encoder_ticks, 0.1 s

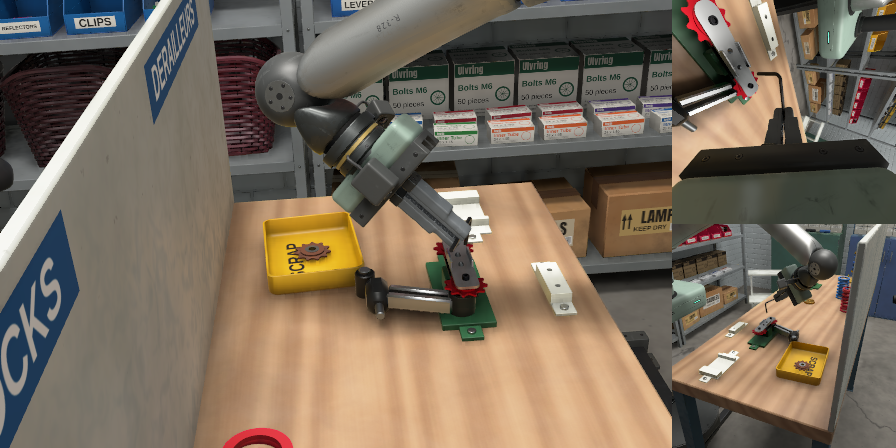R joints -13 57 -27 68 -146 -111 94, 537 62 121, -70 34 -62, -60 17 78, 3. Torso joints 495. Camera 662 825 529, 0 -89 -46, -100 4 -6
1901,2691,1746,2827,388,780,3112,3,495

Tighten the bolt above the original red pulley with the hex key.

1972,2740,1907,2746,321,743,3234,0,495
